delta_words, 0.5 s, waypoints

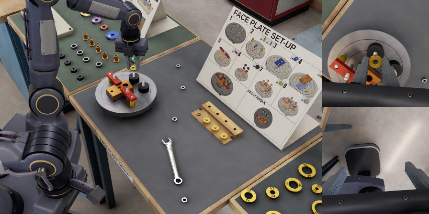R -198 736 414, 0 100 0, -35 0 -94, 110. L -114 919 1144, 0 100 0, 97 0 -26, 24. Base. Camera 1046, -1 70 71, 100 1 0

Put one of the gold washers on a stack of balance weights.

R right 0 L down 15 tipaway 0 close 24 B500500500
